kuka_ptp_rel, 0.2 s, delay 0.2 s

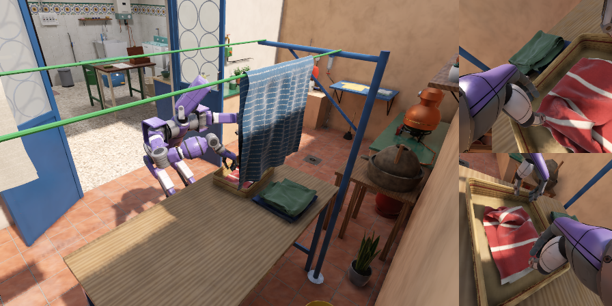R joints 126 35 -74 96 84 -70 11, 578 -26 123, 1 0 -100, 63 78 0, 5, tips 16 39 122, 21 58 124, 4 60 125, -12 61 122. L joints 125 51 -75 103 66 -74 42, 614 180 117, 5 -1 -100, -98 19 -5, 35, tips 15 -22 124, 21 -72 126, 4 -72 126, -13 -72 122. Torso joints 263. Base. Camera 1448 -1046 995, -56 66 -50, 75 66 4

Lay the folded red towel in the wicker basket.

R: PTP_REL {A1 -0.13, A2 -0.25, A3 0.18, A4 -0.28, A5 0.53, A6 0.01, A7 -1.14}
R: GRIP(12.0)
L: PTP_REL {A1 0.10, A2 0.18, A3 0.24, A4 -0.13, A5 0.53, A6 0.06, A7 -0.83}
L: GRIP(35.5)
L: SET_index({index_x 0.0, index_y -1.6, index_z 0.0})
L: SET_middle({middle_x 0.0, middle_y -1.5, middle_z 0.0})
